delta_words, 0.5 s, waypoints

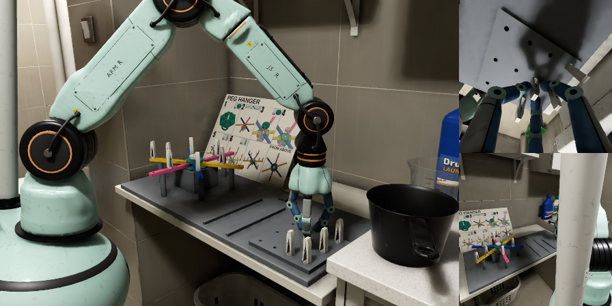R 167 406 789, -1 100 0, 67 1 -74, 20, tips 0 -16 147, 16 9 147, -16 9 147. Base. Camera 479, -1 28 96, 100 2 0

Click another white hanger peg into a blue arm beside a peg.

R down 1 tipaway 0 close 20t500513495i484491493m516491493
